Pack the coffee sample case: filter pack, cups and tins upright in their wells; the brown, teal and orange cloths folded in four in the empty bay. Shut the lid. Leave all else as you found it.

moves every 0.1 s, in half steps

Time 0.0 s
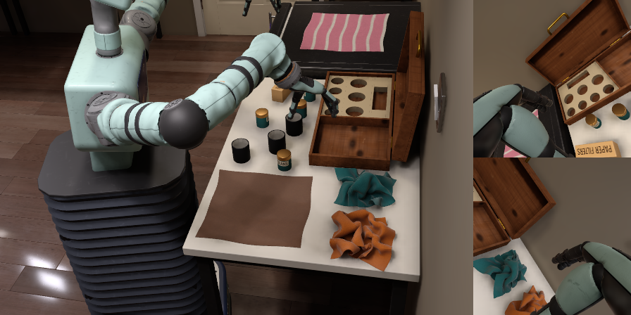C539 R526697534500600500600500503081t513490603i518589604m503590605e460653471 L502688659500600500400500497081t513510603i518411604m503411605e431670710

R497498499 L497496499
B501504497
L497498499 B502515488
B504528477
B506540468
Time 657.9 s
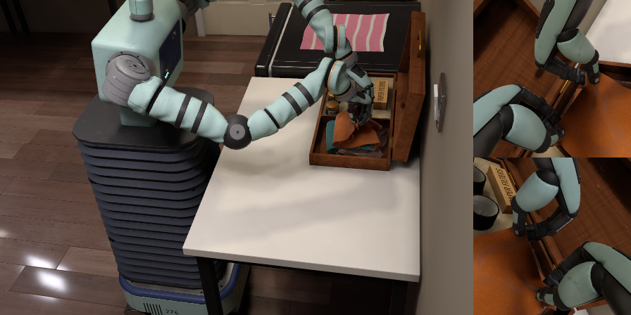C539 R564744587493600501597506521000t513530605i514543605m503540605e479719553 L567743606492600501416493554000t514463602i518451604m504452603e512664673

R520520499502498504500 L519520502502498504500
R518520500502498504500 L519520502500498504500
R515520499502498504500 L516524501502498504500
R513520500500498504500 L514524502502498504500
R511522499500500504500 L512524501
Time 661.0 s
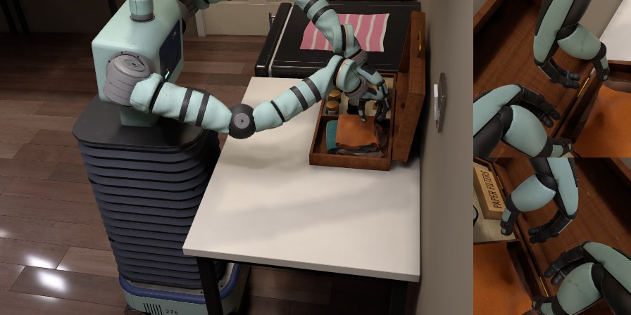C539 R572741586501600500597499523026t513520604i518559605m503559605e482714556 L575739606500600500415500553026t513480605i518441605m503441605e512665671

R473458505 L473458505e492464506
R481474503 L482474505
hold
hold
hold
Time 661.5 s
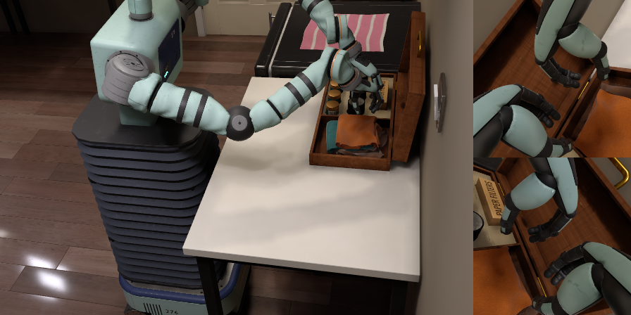C539 R568735587500600500597500523026t513520604i518559605m503559605e481714554 L572734607500600500415500553027t513480605i518441605m503441605e511659673

hold
hold
hold
R496494502
hold
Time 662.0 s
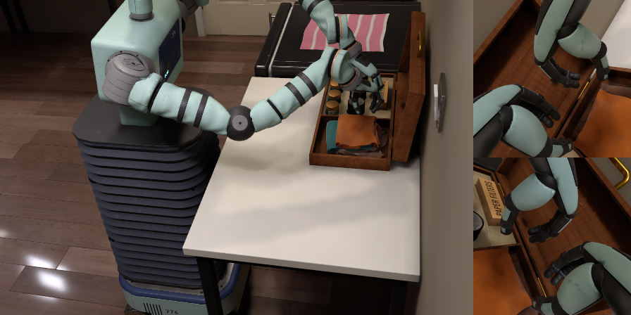C539 R568735587500600500597500523026t513520604i518559605m503559605e481714554 L572734607500600500415500553027t513480605i518441605m503441605e511659673

hold
hold
R487492496500502500500 L496484505497498495500
R475486490501504497500 L493472508495494489500t500499500i500501500m500501500
R463478485502506495500 L491458514493492481500e489466514
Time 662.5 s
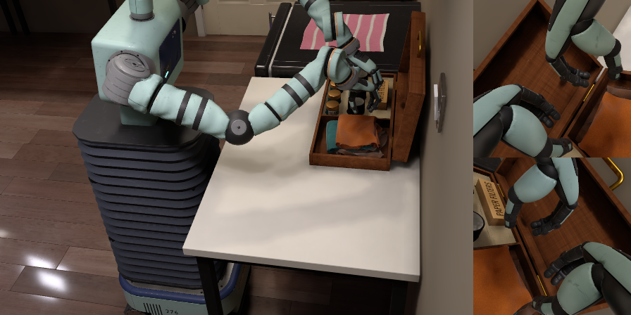C539 R565733586502600501598498521026t513520604i518559605m503559605e480716553 L572730608506600497414507550026t513480605i518441605m503441605e510655674

R453472479501508493500 L489444519490492476500m500501500e488464533
R448472477501508493500 L490438521487490475500i500501500m500501500
R444470475502508495500e475522461 L492436520485490476500t500499500
R441474467500510496500 L498438519486490473500i500501500m500501500
R436476463500510496500t500499500i500501500m500501500 L506438517488488472500
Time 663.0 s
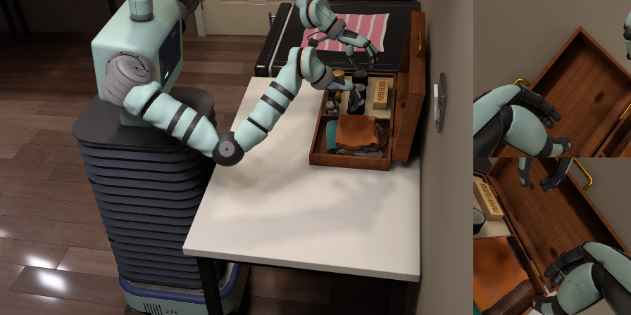C539 R550726579509600501599491513026t513520604i518559605m503559605e472724542 L572713613531594486415534539023t513479605i518443605m503443605e506647686

R431480457502508495500 L512440514488490472500t500499500i500501500m500501500
R425486451502510495500 L515442512489490474500
R424488449500510496500t500499500 L520444512492490475500i500501500m500501500e498500510
R423488447500508496500t500499500i500501500m500501500 L522446511491490473500e500502504
R425490446499508498500t500499500 L523448511491490473500t500499500i500501500m500501500
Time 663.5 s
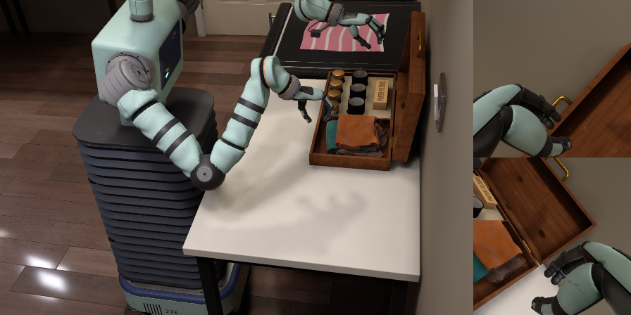C539 R530723565516599501599484504029t512519604i518560605m503560605e459732530 L578698616555582482423558527021t513478605i518444605m503444605e505646692

R426492448499510498500t500498500i500501500m500502500 L526450511492490475500
R426492452501510497500i500501500 L528462510493490477500
R427494454499508498500i500502500 L530472507494492479500t500499500i500501500
R430498455500506500500e442508465 L538486503495494482500m500501500
R432500459501506502500t500498500m500501500e440506470 L541496501496496484500t500499500m500501500
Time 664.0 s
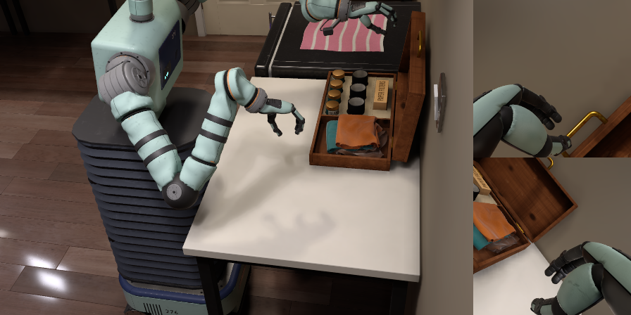C539 R512722553519598500598481497032t512517604i518562605m503562605e443735518 L587690617570569482433572518019t513477605i518445605m503445605e507650692

R433502462499508503500e440502470 L543504500495496487500
R436502463499508503500i500501500e441500472 L541504501496496488500
R451500471e452500480 L530504501497498490500
R469498482e469500489 L518502500499500494500
R483498493 L507500501
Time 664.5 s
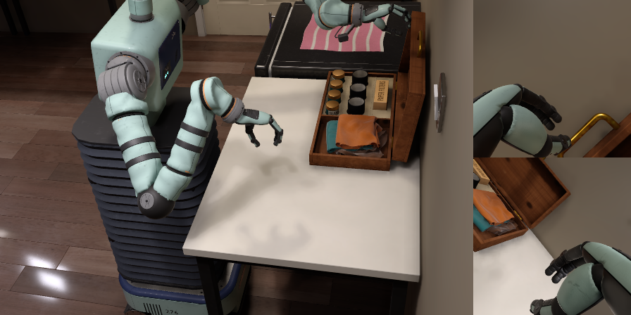C539 R498723544518598499598482493035t512516604i518563605m503563605e428736512 L597691617576562482440578515018t513476605i518445605m503445605e511657687

R495498498500502500500 L502498504499500498500
hold
hold
L496496502
hold
hold
R499498503
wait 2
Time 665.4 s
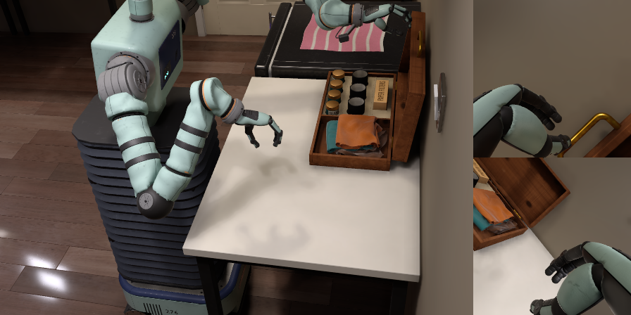C539 R498724544518598499598482492035t512516604i518563605m503563605e427736512 L598691617577562481440579514018t513476605i518445605m503445605e511657687

hold
L502500499
L508502498
L515506494
L520510492500502500500
L521512494
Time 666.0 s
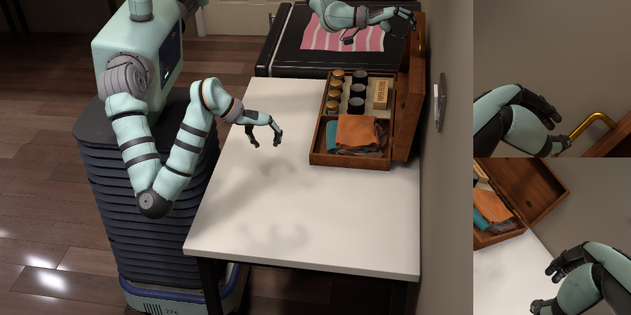C539 R498724544518598499598482492035t512516604i518563605m503563605e427736512 L601693615576562481440579515018t513476605i518445605m503445605e512660684

L520512494500502500500e505516475
L514508497
L510506497
L508506498
L509506500
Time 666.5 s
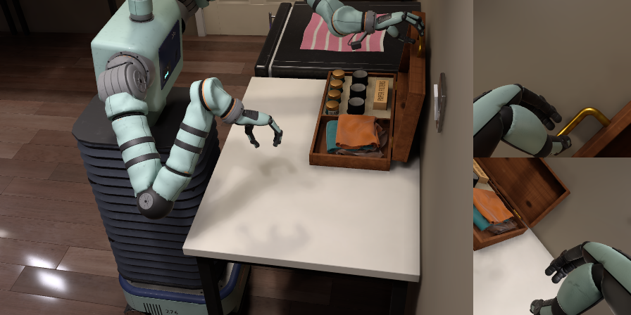C539 R498724544518598499598482492035t512516604i518563605m503563605e427736512 L606697614576562481440578515018t513476605i518445605m503445605e513664680

L509504500
L506504499
L504502500
L501500502
L499498503
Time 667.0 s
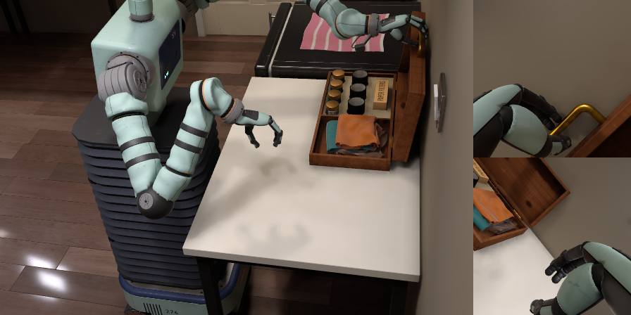C539 R498724544518598499598482492035t512516604i518563605m503563605e427736512 L608698613576562481440579515018t513476605i518445605m503445605e513666678

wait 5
L497496504
hold
hold
hold
Lt500498500i500501500
Lt500494498i500504499m500502499
Lt499498500i500502500m500502500
Lt500497499i500502500m500501500
Lt500492498i499505499m500502500
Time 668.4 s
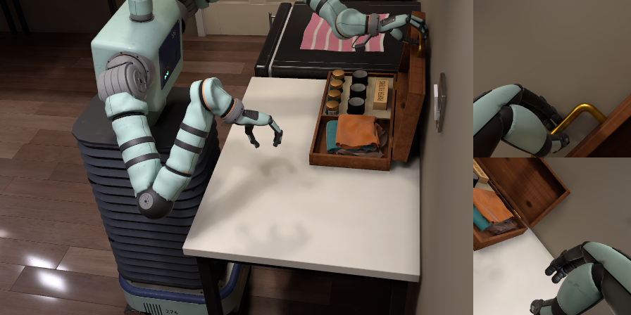C539 R498724544518598499598482492035t512516604i518563605m503563605e427736512 L608698613576562481440579515013t513473604i518448605m503447605e513666678

Lt500499500i500501500m500500501
Lt500497499i500502499m500501499
L499496503t501492497i500505498m500503498
Lt501487495i500508497m500504498
hold
Lm500502500
Lt501488496
Li499507498
Lm500503499
Lt501487496
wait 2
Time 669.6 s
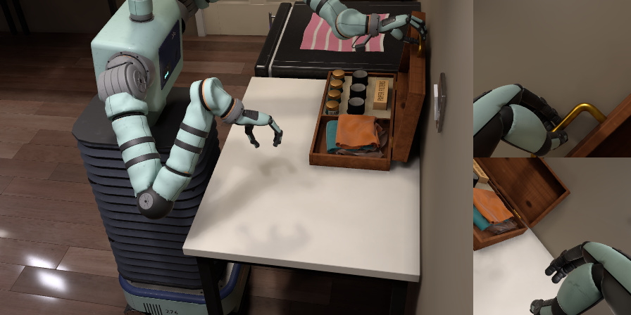C539 R498724544518598499598482492035t512516604i518563605m503563605e427736512 L609699613576562481440579515006t513470604i518452604m503451604e513666678

hold
L493496504
L488494504
L483494506499500498500
L475492508
L469492509t501487495i499509497m500504499
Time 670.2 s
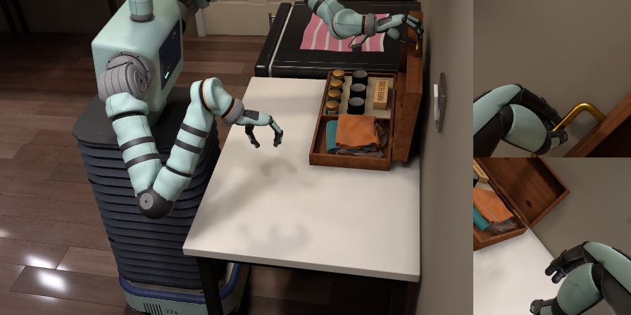C539 R498724544518598499598482492035t512516604i518563605m503563605e427736512 L606698614577561480441579515006t513469604i518451605m503450604e513665681

L465492511e495484521
L459492512e494482523
L455494514e497488524
L454498515499500498500e495488525
L451500514
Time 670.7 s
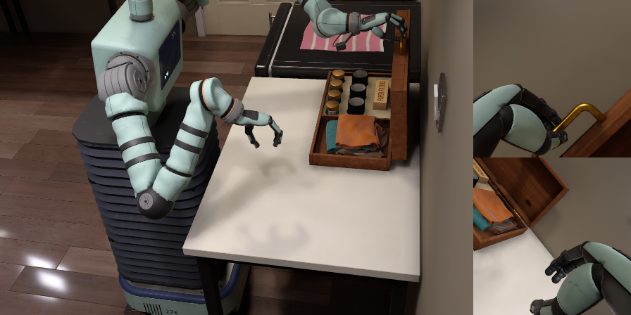C539 R498724544518598499598482492035t512516604i518563605m503563605e427736512 L595697617577560480442580515005t513469604i517451605m503451605e512660688

L449502515
L452504516
L452508516500500500500
L451510514e497502520
L454512515500500500500e497500515
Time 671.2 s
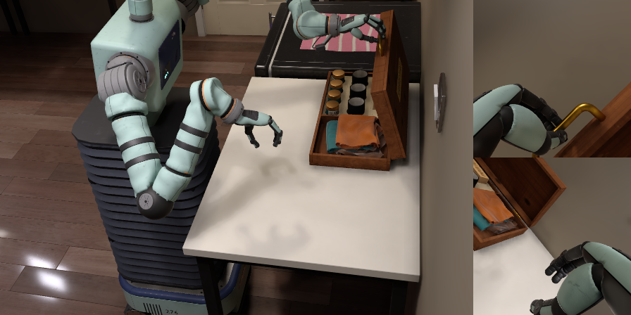C539 R498724544518598499598482492035t512516604i518563605m503563605e427736512 L581699620578560480442580515005t513469604i517451605m503451605e510659696

L454514515e497502515
L455518514500500500500e498506514
L459518512m501505498
L465518511500500500500
L471516510
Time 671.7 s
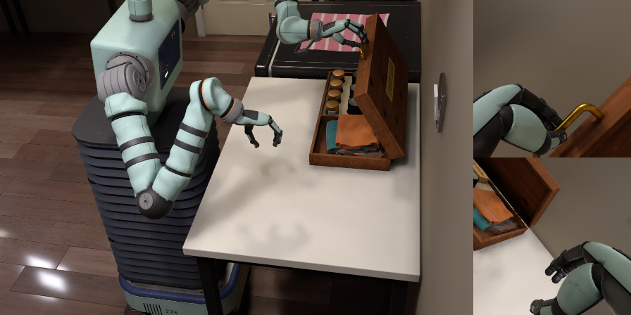C539 R498724544518598499598482492035t512516604i518563605m503563605e427736512 L569703623578559480443581515005t513468603i517452605m504451605e509661701

L485510506500500500500
hold
L501502502
hold
L501502502
L497506504
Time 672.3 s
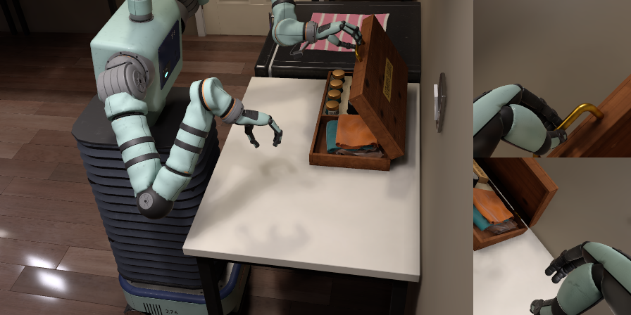C539 R498724544518598499598482492035t512516604i518563605m503563605e427736512 L567704624578559480443581515005t513468603i517452605m504451604e509662702

L491512505
L488516506
L486520507
L481524507500500500500
L477530507
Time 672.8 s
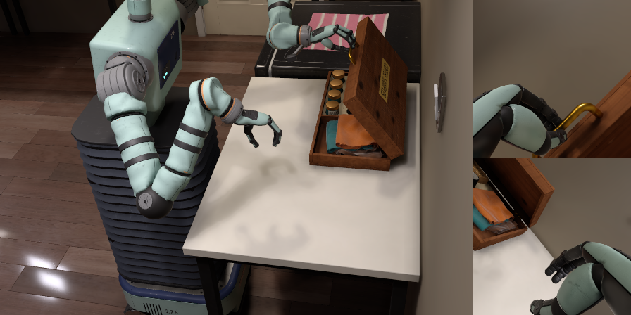C539 R497723544518598499598482492035t512516604i518563605m503563605e427736512 L562706625579558479444581515005t513468603i517452605m504451604e510665703

L475534508e505542511
L473534509500498500500e505544511
L471532510e504544512
L466526508499500498500t501489496i500507497m500504498e501548515
L462524508t500492497
